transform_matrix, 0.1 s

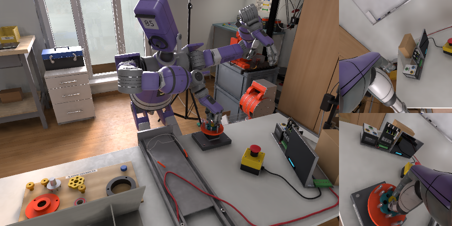R 451 85 100, 0 0 -100, 87 48 0, 5, tips 16 32 124, 16 59 126, 7 44 69, -10 41 60. L 379 372 335, 0 0 -100, -94 -34 0, 96, tips 15 12 123, 21 -106 124, 4 -106 125, -13 -107 122. Base. Camera 1212 -469 688, -79 35 -50, 41 91 -1
right matrix: -0.484 0.875 0.001 0.451 0.875 0.484 -0.002 0.085 -0.002 0.000 -1.000 0.100; gripper: 0.005; thumb: 0.016 0.032 0.124; index: 0.016 0.059 0.126; middle: 0.007 0.044 0.069; ring: -0.010 0.041 0.060
left matrix: 0.339 -0.941 -0.002 0.379 -0.941 -0.339 -0.002 0.372 0.001 0.003 -1.000 0.335; gripper: 0.096; thumb: 0.015 0.012 0.123; index: 0.021 -0.106 0.124; middle: 0.004 -0.106 0.125; ring: -0.013 -0.107 0.122
base: 0.000 0.000 0.000

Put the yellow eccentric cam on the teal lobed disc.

right matrix: -0.484 0.875 0.001 0.451 0.875 0.484 -0.003 0.085 -0.003 -0.001 -1.000 0.100; gripper: 0.000; thumb: 0.016 0.036 0.123; index: 0.017 0.054 0.124; ring: -0.010 0.041 0.061
left matrix: 0.339 -0.941 -0.002 0.380 -0.941 -0.339 -0.002 0.372 0.001 0.003 -1.000 0.335
